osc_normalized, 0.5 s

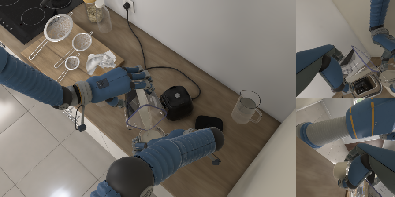R 702 -122 174, 20 64 -74, -95 30 0, 81, tips 30 21 198, 37 127 199, 7 128 200, -22 122 194. L 779 23 324, 52 -18 -83, -76 36 -55, 99, tips 26 -7 198, 37 -135 199, 8 -131 199, -22 -126 194. Camera 402 -422 1326, 34 35 -87, 67 -74 -4

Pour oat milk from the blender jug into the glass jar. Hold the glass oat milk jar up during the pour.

[0.000, 0.000, 0.000, 0.000, 0.000, 0.000, 0.14, 0.000, 0.000, 0.000, 0.000, 0.000, 0.000, 0.000, 0.000, 0.000, 0.000, 0.000, 0.000, -0.008, -0.013, 0.027, 0.047, -0.041, -0.001, -0.10, 0.006, 0.001, -0.001, 0.000, 0.000, 0.000, 0.000, 0.000, 0.000, -0.001, 0.009, 0.006]
